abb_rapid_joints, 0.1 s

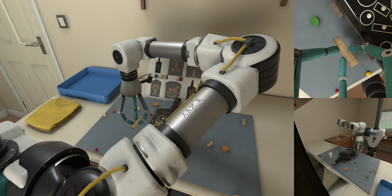R joints 126 30 -104 109 -70 82 45, 457 -20 91, 1 0 -100, -87 -49 -1, 19, tips 0 -15 198, 16 9 199, -13 7 198. Torso joints 212. Camera 5 -362 576, 71 44 -55, 48 -87 -7
MoveAbsJ [125.5,30.4,-104.0,109.1,-70.3,82.3,45.4], vmax, fine, tool0;
g_MoveTo 19.3;
Set_thumb [0.0,-15.1,198.4];
Set_index [16.2,9.2,199.1];
Set_middle [-12.6,7.1,198.1];
Set_torso [212.3];

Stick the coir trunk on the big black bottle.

MoveAbsJ [128.7,39.9,-102.3,112.4,-68.1,88.0,36.9], vmax, fine, tool0;
g_MoveTo 4.4;
Set_thumb [0.0,-13.6,198.1];
Set_index [9.1,5.0,196.6];
Set_middle [-9.6,5.1,197.1];
